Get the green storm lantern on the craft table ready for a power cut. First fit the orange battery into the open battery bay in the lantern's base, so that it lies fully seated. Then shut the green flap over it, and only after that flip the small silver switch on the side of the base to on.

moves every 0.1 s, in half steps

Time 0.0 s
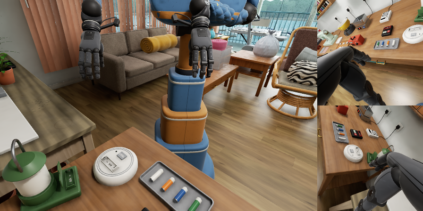C531 R444556413500600500504500400096t517487622i529606624m506607625r482607621e426481508 L533551408500600500496500600096t517513622i529394623m506393625r482393621e598510477

R502498502 L502498502
Rm500498500
Rm500481499r501490501
Rm500456486r504458495
Ri500499500m500445464r505437468
Rm500459457r504449448
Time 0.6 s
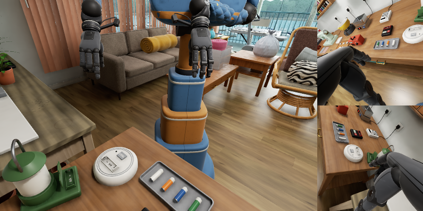C531 R444556413500600500504500400080t517487622i529605624m506562610r486563614e426481508 L533551408500600500496500600096t517513622i529394623m506393625r482393621e598510477

Rr501477454
hold
Rm500498494r500500492
R502496500i500499501m500500495
R512496488500504500500t500506502i499489502r500500499 L520498501
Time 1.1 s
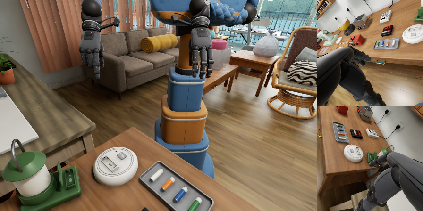C531 R444556413500600500504500400070t517487622i529605624m506543577r487540567e426481508 L533551408500600500496500600096t517513622i529394624m506393625r482393621e598510477

R528496468498510498500t500511502i498484502 L546498502
R546496447498518498500t500512501i499487500 L574498504
R558496433498524498500t500511500i499491499 L596498506
R565494426499526496500t500510500i499491500 L594498506e580492518
R564494424497526495500t500511500i500495500 L572498504e563490511
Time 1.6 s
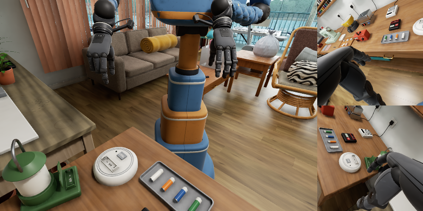C531 R458555396504600498484499401043t517505624i527584625m506544575r487540567e443498498 L555551409500600500496500600096t517513622i529394623m506393625r482393621e615509481

R562496421497526495500t500505500i500496500 L542498501
R564496424499526496500t500503500i500498500
R564496424499526496500t500503500e570532423
R564496424496526497500t500502500i500496500e538516417 L500498502
R564496424496526497500t500509500i499489499m500500497r500500498e521506412
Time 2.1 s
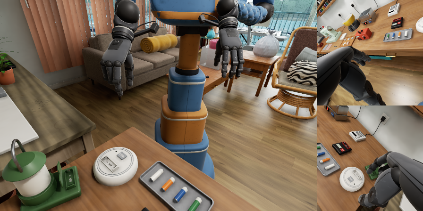C531 R476555373507600495459498409034t517511624i526579625m506544575r487540567e462508477 L558551409500600500496500600096t517513622i529394623m506393625r482393621e619508482

R561494425497526495500t500499500i500500499m500499500r500501500e516500407
R561496425497526495500t500499500i501504500m500500501r500500501e518492404
R563496426497526495500r500500501e521484400
R563494426497526495500e526478397
R561494425499526496500e532470396
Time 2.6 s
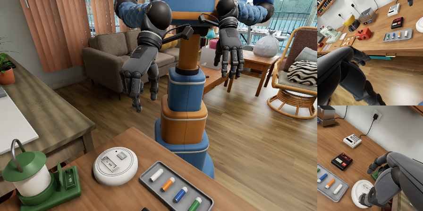C531 R493555352509599491438499422034t517511624i527581625m506544575r487540567e468505450 L558551409500600500496500600096t517513622i529394623m506393625r482393621e619508482

R562494423497526493500e551464401
R562494423497526493500e574456409
R555496436499522496500
R543496452498516498500
R525496474498510498500e531470461
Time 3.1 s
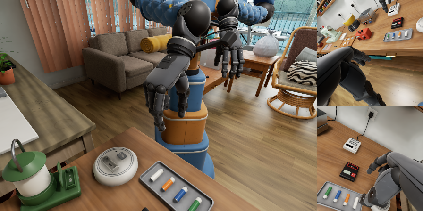C531 R508554334511599487423501436035t517511624i527581625m506544575r487540567e486494427 L559551409500600500496500600096t517513622i529394623m506393625r482393621e619508482

L499498504
R498498502
hold
hold
hold
R500496502
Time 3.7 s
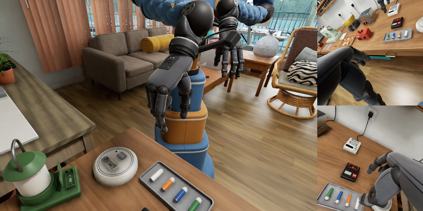C531 R508554333512598487423501437035t517511624i527581625m506544575r487540567e486492425 L559551409500600500496500600096t517513622i529394623m506393625r482393621e619508483

R499494504
hold
hold
hold
L502498502
R500504502e506508501 L502504502e492508509
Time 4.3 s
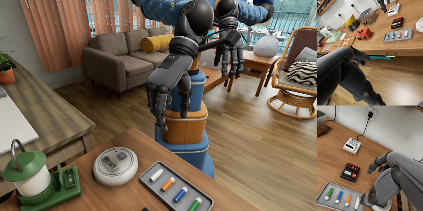C531 R508554333512599487423501437035t517511624i527581625m506544575r487540567e486493425 L559551409500600500496500600096t517513622i529394623m506393625r482393621e620508483

R499516504e511520504 L500516502e482520521
R499528504e513534506 L499528504e478532525
R500536502e513540504 L500536502e478540523
R502546502e514542502 L500546502e478542523
R500548502e512540502 L500548502e478542521
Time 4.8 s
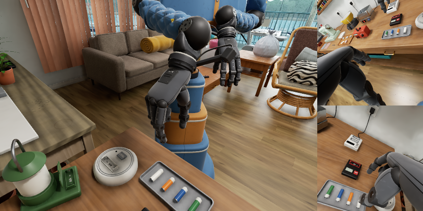C531 R508562333512598487423501436035t517511624i527581625m506544575r487540567e490502427 L559559409500600500496500600096t517513622i529394623m506393625r482393621e614517489

R500542502e508542501 L500542502e483540515
R502538502e506542501 L500538502e486540510
R500536502e506542501 L500538502e488540510
R500538502e506542501 L500538502e486540510
R500538502e506542501 L500540502e486540510
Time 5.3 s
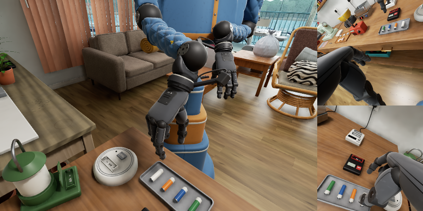C531 R508575333512598487423501436035t517511624i527581625m506544575r487540567e491514428 L559572409500600500496500600096t517513622i529394623m506393625r482393621e610528493

R500538502e506542501 L500538502e486540510
R500538502e506542501 L500538502e488540508
R499538504e506544503 L500538502e488540508
R499538504e506544503 L500538502e486540510
R500538502e506542501 L500538502e484538509
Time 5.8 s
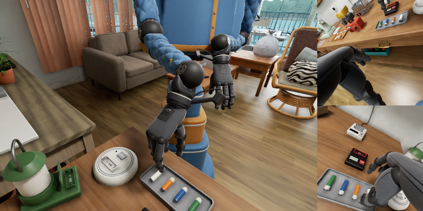C531 R508587334512599487423501436035t517511624i527581625m506544575r487540567e493526429 L559584409500600500496500600096t517513622i529394623m506393625r482393621e606539495

R500538502e508542501 L500538502e484538509
R500536502e508542501 L500538502e482538511
R500532502e508544503 L500534502e480536511
R500524502e510544504 L500524502e480536511
R500514502e510530504 L500514502e478524512
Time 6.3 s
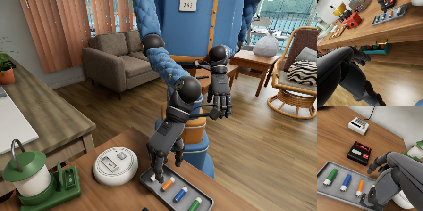C531 R508597334512598487423501436035t517511624i527581625m506544575r487540567e495538430 L559594409500600500496500600096t517513622i529394623m506393625r482393621e601550499

R500502502e508510501 Le482506509
hold
hold
hold
hold
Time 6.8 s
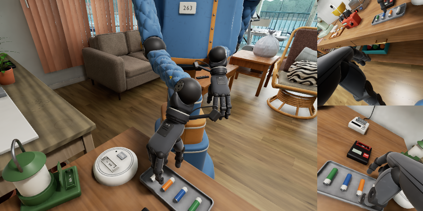C531 R508597334512598487423501437035t517511624i527581625m506544575r487540567e496540430 L559594409500600500496500600096t517513622i529394623m506393625r482393621e599550500

R500510500
R498520498e490496488
R496524497498498502500e486496485
R497524495e488494486
R498522498e492492486
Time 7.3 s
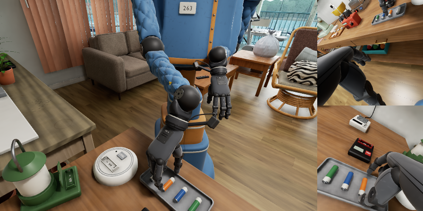C531 R508603332511598486423500436035t517511624i527581625m506544575r487540567e494539427 L559595409500600500496500600096t517513622i529394623m506393625r482393621e599550500

R498520502e494492487
R500514502e494492489
R500512502e494494489
R500510502e493494491
R499508504e495496493
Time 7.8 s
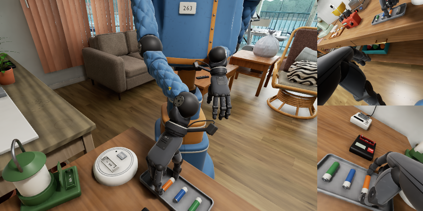C531 R508607332511598486423499436032t517513624i526579625m506544575r487540567e492537425 L559595409500600500496500600096t517513622i529394623m506393625r482393621e599550500

hold
Rt499498500i500503501
Rt499497500
Rt499505500i499496500
Ri499494500
Rt500501500i500498500
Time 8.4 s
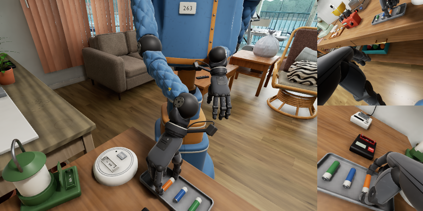C531 R508608332511598486423500436030t517514624i526577625m506544575r487540567e492537424 L559595409500600500496500600096t517513622i529394623m506393625r482393621e599550500

Rt500505499i499495499m500500499r500500499
Rt500509499i499491498m500500497r500500497
Rt500511499i499489498
R500498502m500500497r500500497
R498492502t501512499m500500497r500500497
R498480502m500500497r500500497e486504500
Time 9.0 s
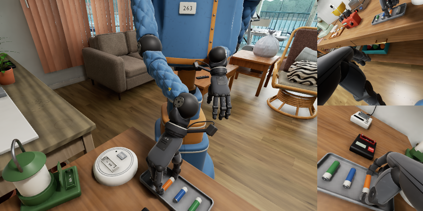C531 R507608332511598487423500436028t516515624i526576625m506544571r487540563e492537425 L559595409500600500496500600096t517513622i529394623m506393625r482393621e599550500

R500466502m500500497r500500497e476504500
R500456502e472502499
R500448502m500500497r500501497e468500495
R502456502e473498493
R502476502t503512498m500500497r500501498
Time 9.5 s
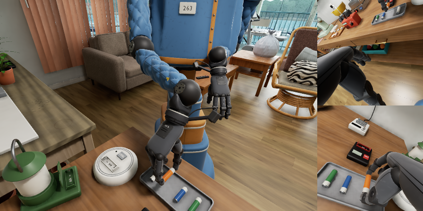C531 R507597332511598486423500436028t516515624i526576625m506544567r487541558e484538424 L559595409500600500496500600096t517513622i529394623m506393625r482393621e599550500

hold
Ri499489498m500501498r500501499
hold
R491492503502494502500
R473484502501484508500
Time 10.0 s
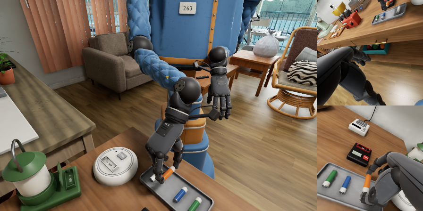C531 R507596332510599487425499434028t517515623i526576625m506545564r486542557e483538424 L559595409500600500496500600096t517513622i529394623m506393625r482393621e599550500

R457478503500476514500
R449474503501472518500
R447472503501472518500
R447472501501470518500
R447472503503470519500
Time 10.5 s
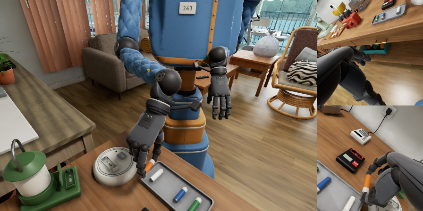C531 R494590333499599488442490419028t517515623i526576625m506545564r486542557e468540428 L559595409500600500496500600096t517513622i529394623m506393625r482393621e599550500

R446474505503472519500
R447476503501470518500e436488507
R447480503501470518500e436484507
R447486503501472518500e440484508
R448492505501470518500
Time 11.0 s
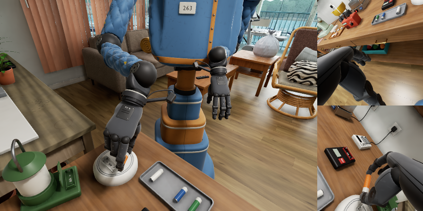C531 R479584333484598488470483406028t517515623i526576625m506545564r486542557e451537430 L558595409500600500496500600096t517513622i529394623m506393625r482393621e599550500

R447496503501470518500
R447500503501470518500
R446506505501472518500
R446510505501472518500
R446512505501470518500
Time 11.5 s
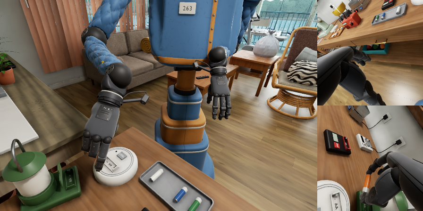C531 R462586334469593481504482402028t517515623i526576625m506545564r486542557e437532434 L558595409500600500496500600096t517513622i529394623m506393625r482393621e599551500

R446512505501470518500
R445514503501472518500
R445516503501472518500
R449520500502476514500
R458524495501484508500
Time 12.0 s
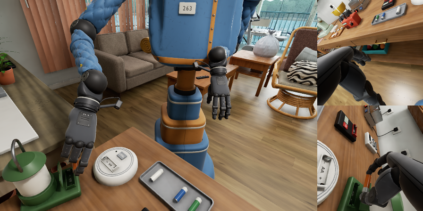C531 R446591333460587473533486407028t517515623i526576625m506545564r486542557e428526436 L558595409500600500496500600096t517513622i529394623m506393625r482393621e599551500

R473522493501492504500
R483516495500498502500
R492510499
hold
hold
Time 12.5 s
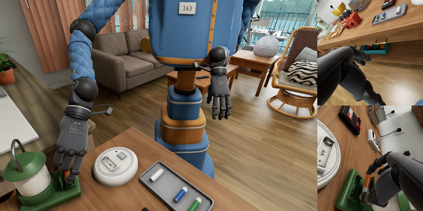C531 R441596332459587471537487408028t517515623i526576625m506545564r486542557e428526435 L558595409500600500496500600096t517513622i529394623m506393625r482393621e599551500

hold
hold
hold
R504496501
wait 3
R501506504500498502500
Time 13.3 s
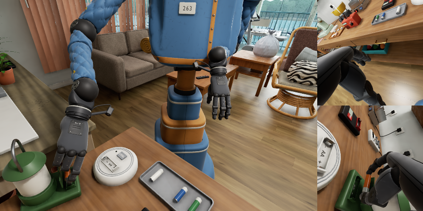C531 R441596332459587472536487408028t517515623i526576625m506545564r486542557e428526435 L558595409500600500496500600096t517513622i529394623m506393625r482393621e599551500

R499514508502496502500
R501516506
R500510502
R502506502
R502504502t502508500i499492499m500500499
